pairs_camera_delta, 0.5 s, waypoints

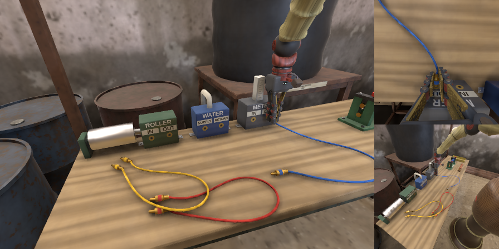R 355 -28 768, 7 88 47, -96 20 -22, 11. Base. Camera 1260, -7 -88 -47

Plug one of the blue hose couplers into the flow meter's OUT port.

position x=-6 y=-19 z=+16 rotation rx=+3.0 ry=-1.3 rz=+0.6 grip=-11 | base forward=+0 left=+0 turn_left=+0.0
